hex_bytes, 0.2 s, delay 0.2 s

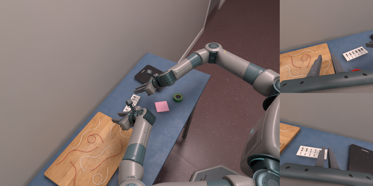R -34 971 852, -66 70 29, 40 0 92, 13. L -138 932 627, -58 67 47, 62 0 78, 38. Base. Camera 1049, -1 76 65, 100 2 0

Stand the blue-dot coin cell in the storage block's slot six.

7DC86574282181F807E608018057FD800800800B3B800800800
